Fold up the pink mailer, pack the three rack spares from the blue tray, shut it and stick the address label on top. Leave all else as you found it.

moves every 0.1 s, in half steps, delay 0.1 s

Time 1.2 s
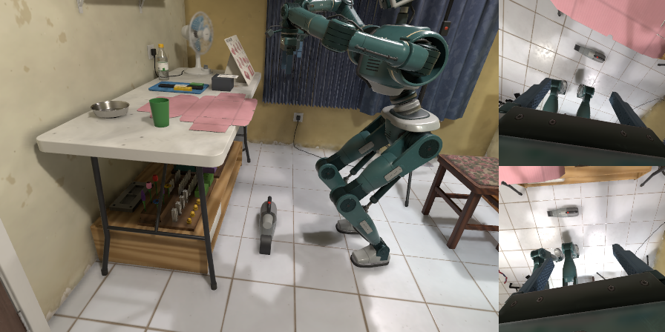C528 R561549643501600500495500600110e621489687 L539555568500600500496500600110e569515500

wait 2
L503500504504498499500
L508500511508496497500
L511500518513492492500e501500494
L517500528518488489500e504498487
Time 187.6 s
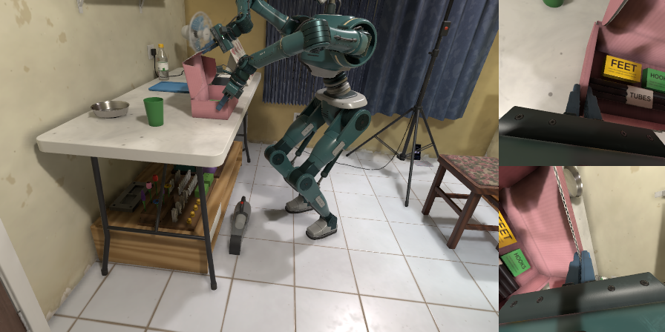C528 R449542597423564509437423507002e495485665 L470593551446584507512500599009e552516503

R504488499496500462518
R502494500496500478500
hold
hold
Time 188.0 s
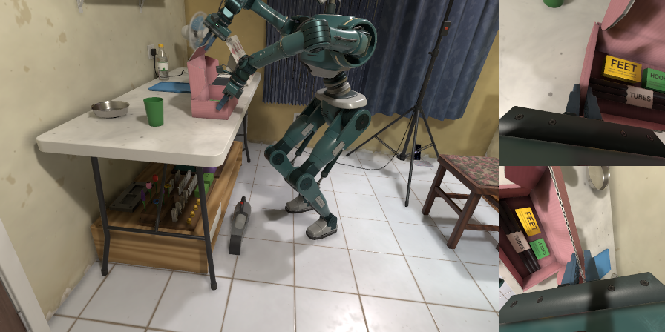C528 R450540597441580507420440509019e494487667 L470593551446584507512500599009e552516503

R500500498
hold
hold
hold
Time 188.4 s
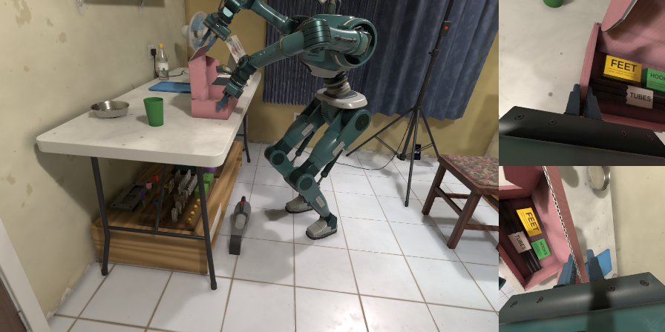C528 R450540597440580507421440509020e494486667 L470593551446584507512500599009e552516503

R506490499
R514478498500500498500
R516466497499500496500
R510460498501500492500
R492460499500500488500e508488499
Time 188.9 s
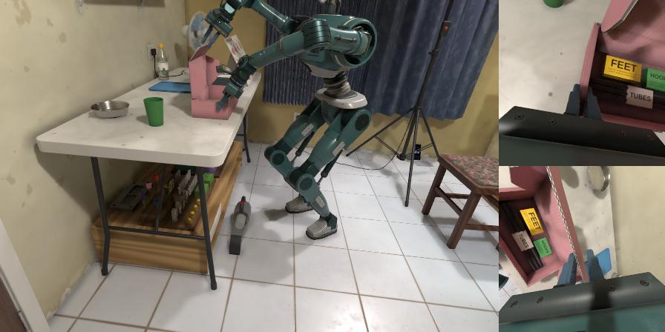C528 R452536596441581507420441509020e495485667 L470593551446584507512500599009e552516503

R470468501497500484510e503496493
R447488501496500478500
R437504498498500476538
R440514496498500478500
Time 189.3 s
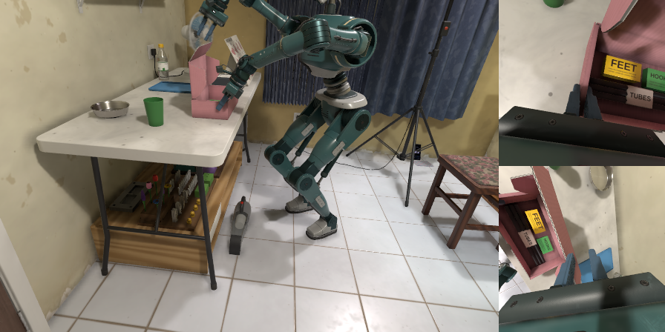C528 R445529597453588505412453510034e495486664 L470593551446584507512500599009e552516503

R455516495497500484500
R473512496498500490500
hold
hold
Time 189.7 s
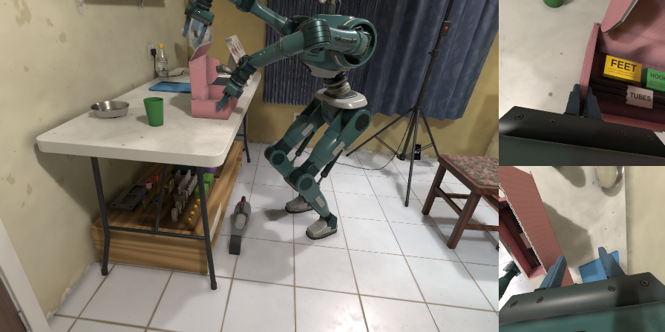C528 R437532596464593504408463511060e493490659 L470593551446584507512500599009e552516503

hold
R506506499500500498504
R518512497499500492500
R532520495498500488500
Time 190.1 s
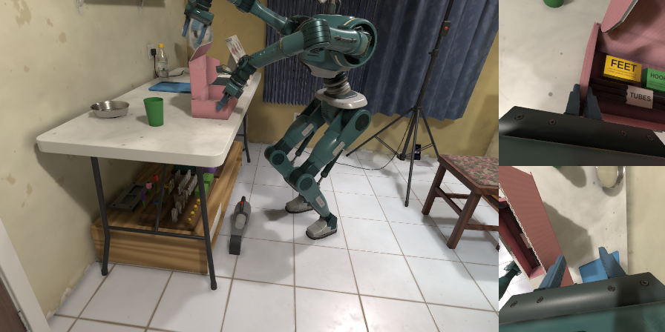C528 R438532596464593504408463511064e493490659 L470593551446584507512500599009e552516503

R540524495500500486500
R546524494500500486500e499500508
R545524492498500488500
R543526493498500488500
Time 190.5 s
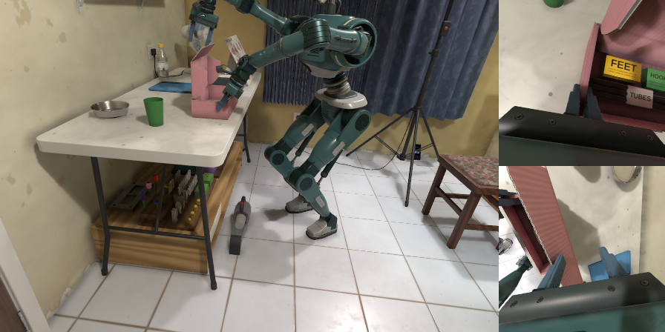C528 R447537595473596503404473511064e492491662 L470593551446584507512500599009e552516503

R540530495498500486500
R538534496500500486500
R536540494500500486500
R530546495499500484500
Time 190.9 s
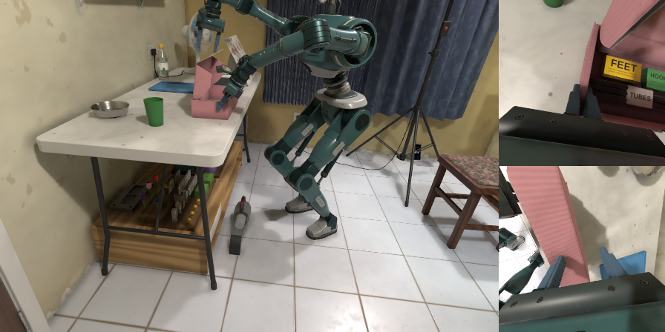C528 R456543594483598502402482512064e491494663 L470593551446584507512500599009e552516503

R524546496497500484497
R520548497497500484500e492520503
R517548495498500486494
R513548496500500490500
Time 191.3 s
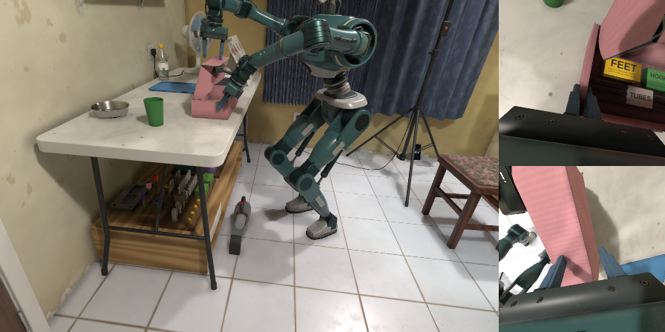C528 R462552593494600501401494512058e489498664 L470593551446584507512500599009e552516503

R510544496499500494487
R508536497500500500500
R504526497501500504500
hold
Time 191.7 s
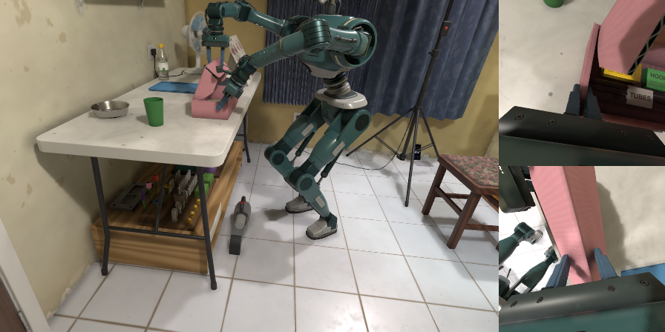C528 R465559593498600500401498511045e488501664 L470593551446584506512500599009e552517503

hold
hold
L502506500500500500517
L502500500
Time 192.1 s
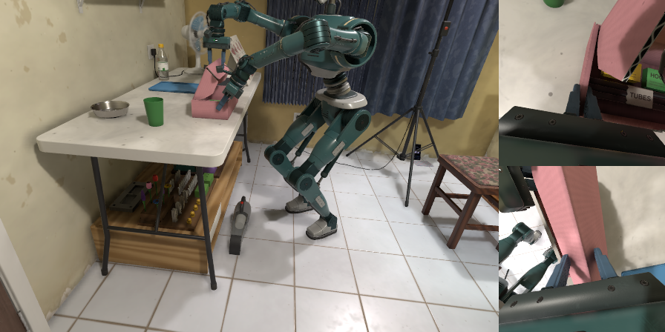C528 R465560592497600500401497511045e488501664 L470593551446584506512500599010e552516503

L510484498
L515462495500502500500
L526444488498506498500e530458483
R498506500 L530434475493512495500
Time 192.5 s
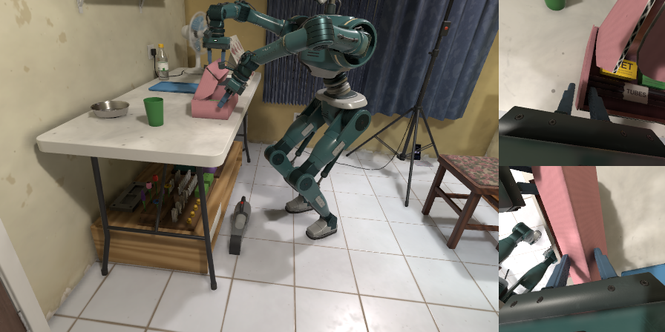C528 R465560592497600500401497511045e488501664 L474587550446584507514501599026e556512500

R502510500501502508500 L529438453486524488500
R508516499503502516500 L522450436479536483500
R514522498504500524500 L514458425477544482500
R518526497503500530500 L512464423477544482500
